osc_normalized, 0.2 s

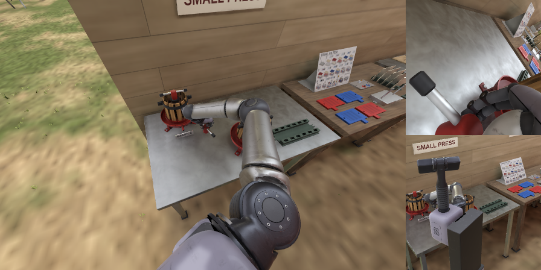R 500 -402 113, 0 0 -100, -15 -99 0, 26, tips 12 19 104, 21 57 105, 6 58 105, -8 34 48. Base. Head -40 52. Camera 110 -51 713, 47 -39 -79, -64 -77 0

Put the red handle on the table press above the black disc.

[-0.128, -0.118, 0.273, -0.001, -0.010, 0.306, 0.72, 0.000, 0.000, 0.000, 0.000, 0.000, 0.000, 0.000, 0.000, 0.000, 0.000, 0.000, 0.000, 0.000, 0.000, 0.000, 0.000, 0.000]
